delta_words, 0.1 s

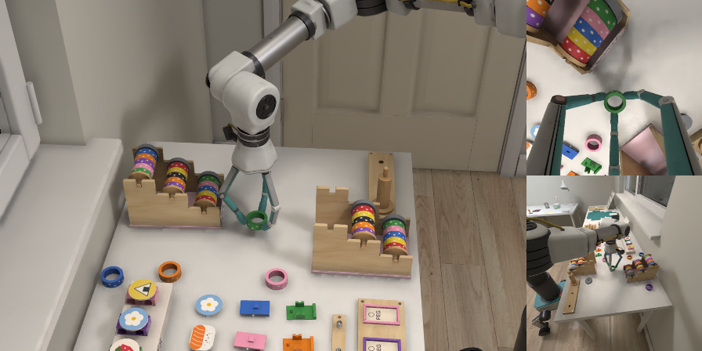R -38 1076 1156, -1 100 0, 99 1 15, 36, tips 0 -23 198, 22 13 199, -22 13 198. Base. Camera 1115, -1 64 77, 100 2 0

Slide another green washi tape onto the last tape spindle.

R right 2 up 67 tipaway 0 close 15t500519495i475486491m524486491
